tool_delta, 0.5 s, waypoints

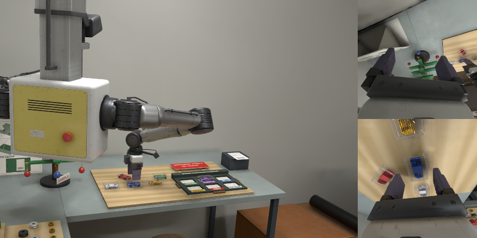R -166 665 1741, 0 100 0, 37 0 -93, 67. L -589 408 2006, 0 100 0, 99 0 -14, 94. Base. Camera 1493, 1 22 98, 100 -7 0

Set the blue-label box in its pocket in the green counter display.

R499500534500500499500 L500501500500500500500 B500500500
